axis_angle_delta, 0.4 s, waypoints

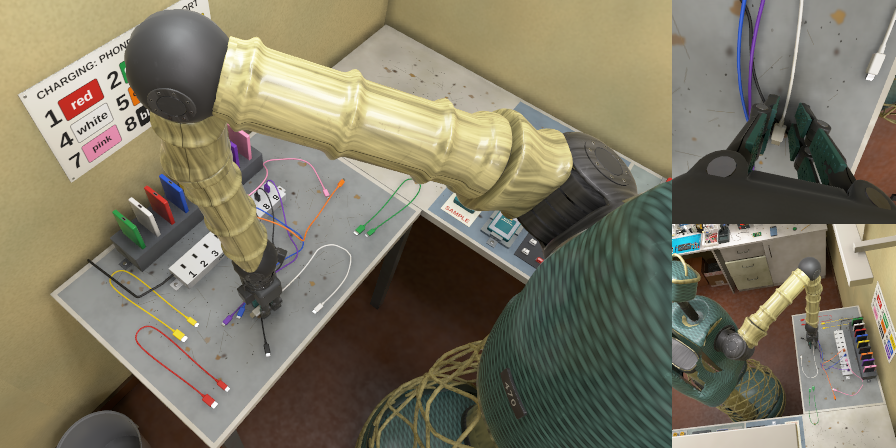R 490 -370 23, -5 -3 -100, -49 87 0, 25. Camera 506 108 1117, -17 -51 -84, -98 20 7

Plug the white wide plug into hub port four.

position: 0.0 0.0 -0.1; rotation: -0.04 0.51 0.86 0.8; gripper: 1.3
